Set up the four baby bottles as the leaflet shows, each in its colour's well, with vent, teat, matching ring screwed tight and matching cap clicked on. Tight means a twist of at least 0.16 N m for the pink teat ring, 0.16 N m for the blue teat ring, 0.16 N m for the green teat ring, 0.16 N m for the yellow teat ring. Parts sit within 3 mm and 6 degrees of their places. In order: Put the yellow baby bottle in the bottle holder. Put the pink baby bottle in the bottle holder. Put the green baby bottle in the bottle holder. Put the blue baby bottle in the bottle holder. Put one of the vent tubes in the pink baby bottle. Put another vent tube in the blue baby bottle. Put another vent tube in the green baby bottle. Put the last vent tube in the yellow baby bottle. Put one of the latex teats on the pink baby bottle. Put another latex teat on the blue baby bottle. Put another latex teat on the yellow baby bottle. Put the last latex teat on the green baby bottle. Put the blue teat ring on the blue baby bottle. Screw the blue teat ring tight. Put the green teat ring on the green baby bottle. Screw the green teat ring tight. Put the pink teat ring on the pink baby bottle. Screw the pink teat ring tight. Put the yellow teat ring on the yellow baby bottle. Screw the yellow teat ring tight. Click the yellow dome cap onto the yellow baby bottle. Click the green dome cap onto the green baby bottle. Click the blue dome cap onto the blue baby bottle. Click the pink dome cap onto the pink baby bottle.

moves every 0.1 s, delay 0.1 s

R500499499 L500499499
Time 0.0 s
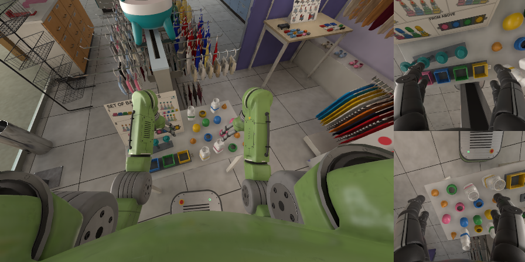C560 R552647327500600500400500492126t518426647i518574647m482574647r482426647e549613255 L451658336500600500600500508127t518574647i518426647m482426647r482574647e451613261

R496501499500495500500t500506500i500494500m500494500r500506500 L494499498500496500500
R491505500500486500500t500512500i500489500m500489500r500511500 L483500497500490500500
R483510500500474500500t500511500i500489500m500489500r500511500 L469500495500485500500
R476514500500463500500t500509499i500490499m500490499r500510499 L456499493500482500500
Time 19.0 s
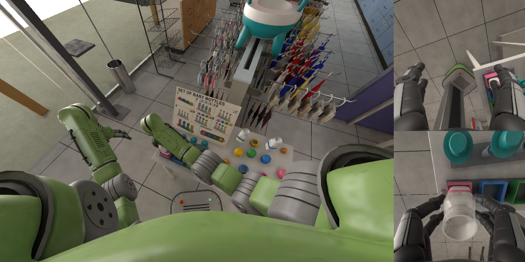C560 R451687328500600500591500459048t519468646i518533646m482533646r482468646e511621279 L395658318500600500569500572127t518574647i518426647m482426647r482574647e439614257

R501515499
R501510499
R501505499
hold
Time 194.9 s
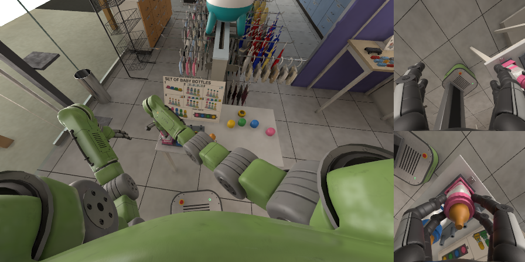C560 R451681351500600500434500575047t519468646i518531646m482532647r482468647e504614295 L395658318500600500569500572127t518574647i518426647m482426647r482574647e438618257

Ri500503500m500503500r500497500
R502497499i500502500
R502489499
R504478499i500502500
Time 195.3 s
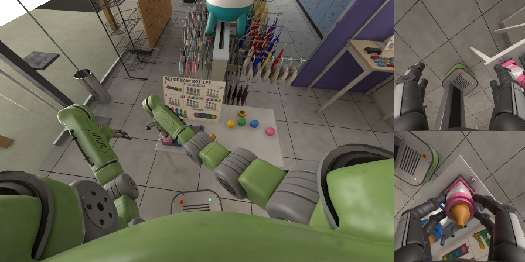C560 R451679351500600500434500575051t519466646i518533646m482535646r482466647e504615295 L395658318500600500569500572127t518574647i518426647m482426647r482574647e438618257

R513467499t500499500r500499500
R525461500i500502500
R542467500
R555477500
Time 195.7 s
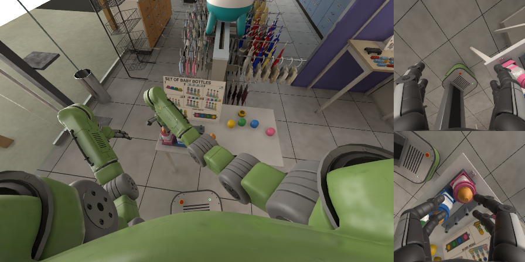C560 R461665351499600501434499575054t519465646i518535646m482535646r482465647e511618293 L395659318500600500569500572127t518574647i518426647m482426647r482574647e439618257

R559487501t500500501
R555494501
R546498500
R535500500
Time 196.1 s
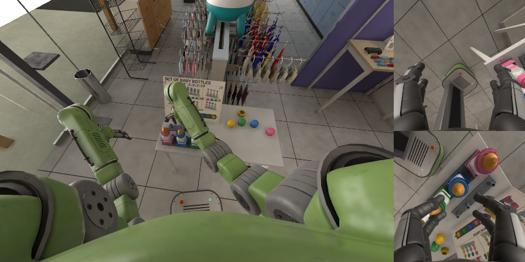C560 R483662352499600501434499575054t519465647i518535646m482535646r482465647e523623289 L394658318500600500569500572127t518574647i518426647m482426647r482574647e438618257

R522500500
R512500500
hold
hold
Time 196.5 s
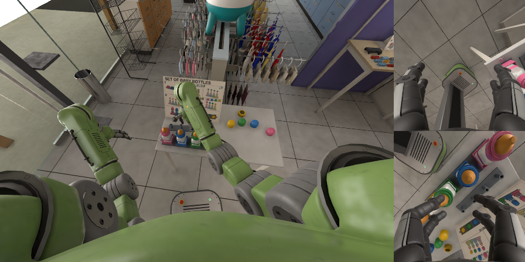C560 R489662352500600500434500575054t519465647i518535646m482535646r482465647e526623289 L395658318500600500569500572127t518574647i518426647m482426647r482574647e438618257

hold
hold
B507497500
B518491500
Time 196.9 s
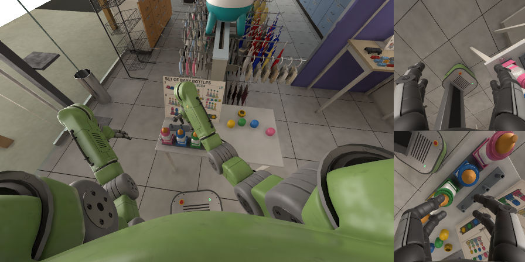C560 R489662353500600500434500575054t519465647i518535646m482535646r482465647e526623290 L395658318500600501569500572127t518574647i518426647m482426647r482574647e438618259

B530484500
B539479500
B545476500
B547475500
